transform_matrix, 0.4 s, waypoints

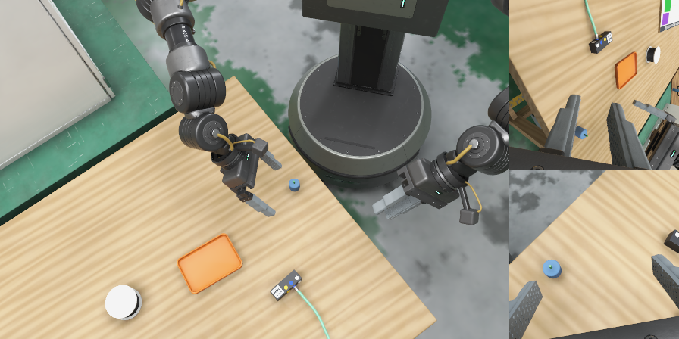R 665 -102 959, 10 61 -79, 96 17 24, 110. L 679 132 1022, 45 -62 -64, 14 -66 74, 28. Camera 1005 80 1934, -35 -21 -91, -28 95 -12
right matrix: -0.279 0.955 0.097 0.665 0.779 0.166 0.605 -0.102 0.562 0.245 -0.790 0.959; gripper: 0.110
left matrix: 0.881 0.140 0.452 0.679 0.424 -0.657 -0.623 0.132 0.210 0.740 -0.638 1.022; gripper: 0.028

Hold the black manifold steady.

right matrix: 0.150 0.936 0.319 0.752 0.649 -0.337 0.682 -0.080 0.746 0.105 -0.658 0.939
left matrix: 0.793 0.082 0.604 0.707 0.583 -0.391 -0.712 0.117 0.178 0.917 -0.358 1.038
